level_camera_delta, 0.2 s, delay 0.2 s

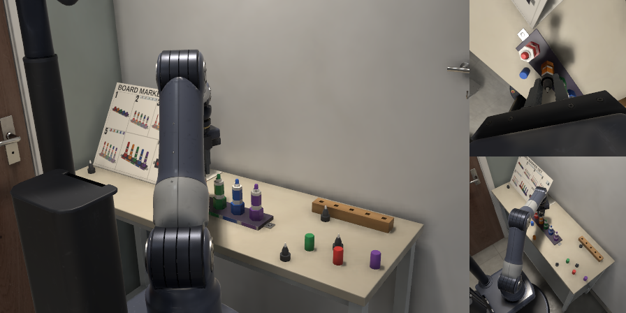R -114 584 1386, 0 100 -1, 84 0 55, 24. Base. Camera 693, -1 37 93, 100 3 0

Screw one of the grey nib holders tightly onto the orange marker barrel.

R500501500499546500511 B500500500
